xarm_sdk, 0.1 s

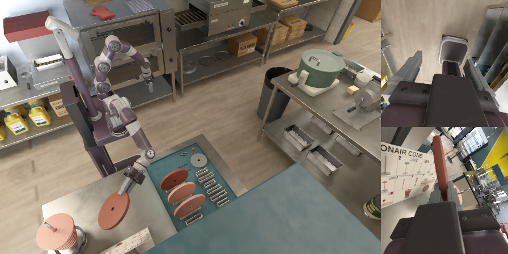R -35 -717 385, -80 -56 -24, -45 28 85, 16. L 397 186 229, 0 0 -100, 0 -100 0, 94. Base. Camera 35 -1292 1398, 30 60 -75, 89 -45 0
right.set_servo_cartesian([-35.0, -716.9, 385.2, 105.5, -28.2, -62.5])
right.set_gripper_position(143)
left.set_servo_cartesian([397.1, 185.9, 229.0, -180.0, 0.1, 0.0])
left.set_gripper_position(850)
base.move(0.0, 0.0, 0.0)

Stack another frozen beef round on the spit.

right.set_servo_cartesian([-88.8, -710.5, 388.5, 101.5, -23.2, -65.2])
right.set_gripper_position(0)
left.set_servo_cartesian([397.1, 186.3, 229.0, -179.9, 0.2, 0.0])
base.move(-0.3, 0.0, 0.0)
